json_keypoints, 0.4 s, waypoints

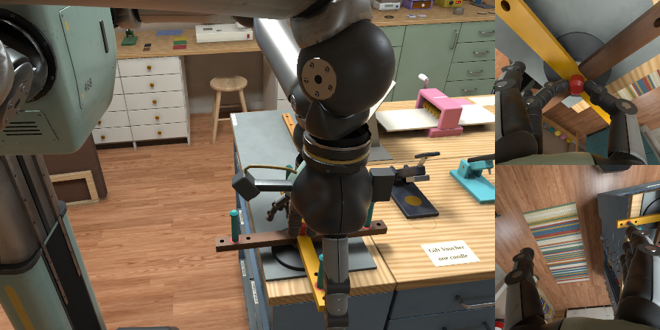R 483 -382 1204, 0 -1 -100, 0 100 -1, 126, tips 0 -75 145, 23 74 147, 0 74 147, -23 74 147. L 528 -14 947, -1 3 -100, 79 -61 -3, 18, tips 0 17 144, 23 -78 145, 0 -19 146, -23 -77 145. Base. Camera 401 -687 1544, 0 84 -54, 100 -1 -2
{"right": {"points": [482.8, -380.4, 1324.5, 483.4, -454.7, 1205.2, 483.1, -308.6, 1203.7], "thumb": [0.0, -75.3, 145.1], "index": [23.0, 73.7, 146.7], "middle": [0.0, 73.7, 146.7], "ring": [-23.0, 73.6, 146.7]}, "left": {"points": [529.6, -17.1, 1067.3, 542.9, -25.5, 946.8, 512.9, -2.1, 947.9], "thumb": [0.0, 17.1, 143.7], "index": [23.0, -78.1, 145.0], "middle": [0.0, -18.6, 145.5], "ring": [-23.0, -77.3, 145.2]}, "base": [0.0, 0.0, 0.000]}

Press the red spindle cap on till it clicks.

{"right": {"points": [482.9, -380.6, 1324.0, 483.4, -454.8, 1204.7, 483.2, -308.7, 1203.3], "index": [23.0, 73.6, 146.8]}, "left": {"points": [529.0, -16.8, 1067.5, 545.5, -27.6, 946.9, 509.3, 0.5, 948.2], "thumb": [0.0, 23.2, 143.7], "index": [23.0, -81.0, 143.5], "middle": [0.0, -24.1, 145.8], "ring": [-23.0, -80.4, 143.6]}, "base": [0.1, 0.0, 0.000]}
